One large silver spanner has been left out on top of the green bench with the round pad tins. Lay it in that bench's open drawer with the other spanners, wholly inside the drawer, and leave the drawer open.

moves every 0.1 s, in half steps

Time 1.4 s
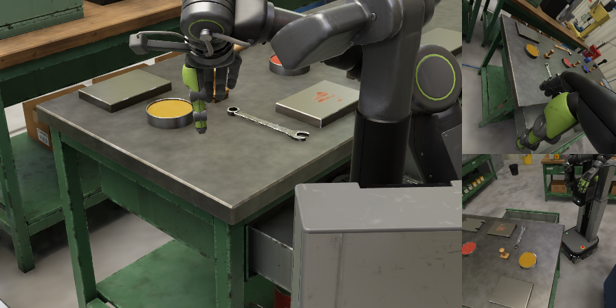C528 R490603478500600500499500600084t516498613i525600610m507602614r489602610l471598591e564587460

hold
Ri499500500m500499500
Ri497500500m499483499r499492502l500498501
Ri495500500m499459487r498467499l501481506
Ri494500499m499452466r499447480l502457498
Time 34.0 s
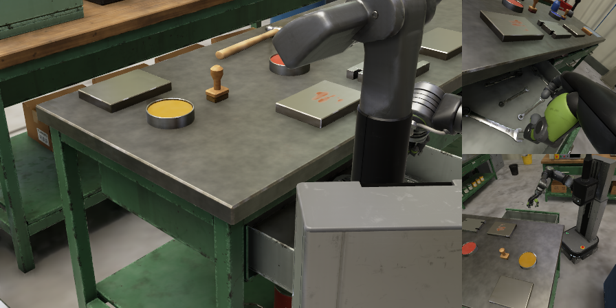C528 R579663544476597510537500593021t519526597i520576598m507550571r488547564l474544558e639623461

hold
R498500501
hold
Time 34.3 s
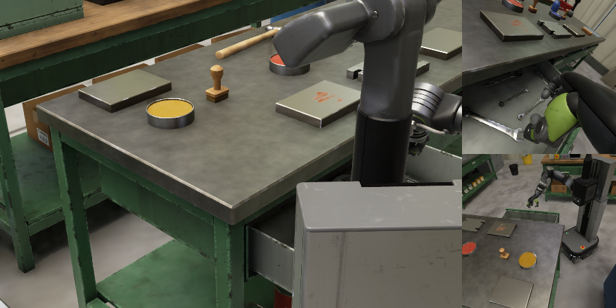C528 R579663544476597510537500593021t519526597i520576598m507550571r488547564l474544558e639623461

hold
hold
hold
hold
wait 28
done
